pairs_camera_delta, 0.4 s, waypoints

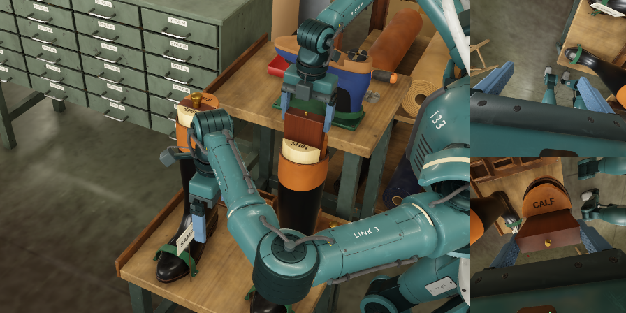R 162 -84 1390, -2 79 61, 89 30 -35, 92. L -40 114 1184, -1 78 62, 40 -57 72, 110. Base. Camera 1801, 1 -78 -62

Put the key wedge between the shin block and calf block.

R: position x=-1 y=+44 z=+33 rotation rx=-0.3 ry=+0.0 rz=-0.1 grip=-10 | L: position x=+0 y=+0 z=+0 | base forward=+0 left=+0 turn_left=+0.0
